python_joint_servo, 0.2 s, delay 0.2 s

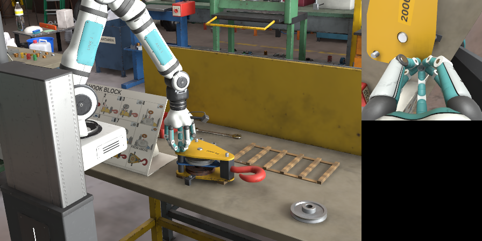R joints 26 13 137 0 30 -168, 381 -156 116, 0 0 -100, -79 61 0, 15, tips 0 -16 146, 14 -4 146, 9 12 145, -9 13 145, -16 -5 146. Torso joints 697. Base. Camera -907 -1144 833, 74 57 -35, 59 -80 -4
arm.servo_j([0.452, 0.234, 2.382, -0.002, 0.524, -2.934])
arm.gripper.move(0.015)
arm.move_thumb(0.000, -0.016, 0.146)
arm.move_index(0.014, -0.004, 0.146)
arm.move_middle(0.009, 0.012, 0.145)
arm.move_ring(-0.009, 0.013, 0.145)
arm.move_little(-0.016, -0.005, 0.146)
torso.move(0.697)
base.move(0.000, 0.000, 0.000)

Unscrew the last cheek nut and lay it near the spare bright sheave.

arm.servo_j([0.456, 0.229, 2.383, 0.008, 0.529, -2.713])
arm.gripper.move(0.018)
arm.move_thumb(0.000, -0.018, 0.145)
arm.move_index(0.015, -0.004, 0.145)
arm.move_middle(0.010, 0.013, 0.145)
arm.move_ring(-0.010, 0.014, 0.144)
arm.move_little(-0.018, -0.005, 0.145)
